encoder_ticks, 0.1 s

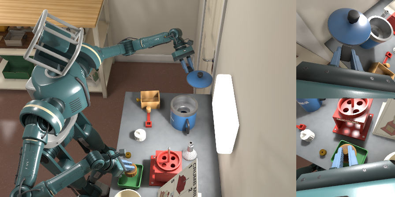R joints 29 70 -34 130 -109 54 6, 431 -200 93, 50 50 -71, 70 -71 -1, 14. L joints 46 59 -16 79 -90 82 -39, 561 418 177, 52 -48 -70, -67 -74 0, 25. Torso joints 405. Base. Camera 777 -978 1373, -22 67 -71, 96 29 -2
2375,2847,1665,3530,807,2662,2114,14,2570,2723,1870,2948,1024,2984,1609,25,405,0,0,2048

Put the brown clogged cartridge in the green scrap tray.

2366,2854,1664,3530,800,2653,2112,0,2567,2724,1874,2950,1027,2980,1608,0,405,0,0,2048
